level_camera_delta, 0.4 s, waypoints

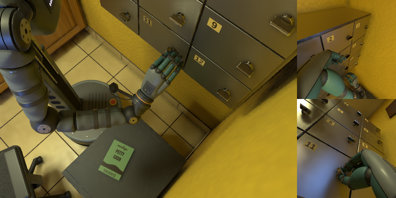R 79 610 378, 64 1 77, 7 -100 -5, 13, tips 19 36 125, 21 57 126, 4 70 125, -12 71 122, -27 73 109. L -138 132 413, 17 77 -61, -96 0 -27, 96, tips 15 12 123, 21 -106 124, 4 -107 125, -13 -107 122, -28 -104 102. Camera 1139, 2 93 36, 100 -2 0

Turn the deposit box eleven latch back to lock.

R500495501441501429487t491525490i500488496m500501500r500500500l500500500 L500500499
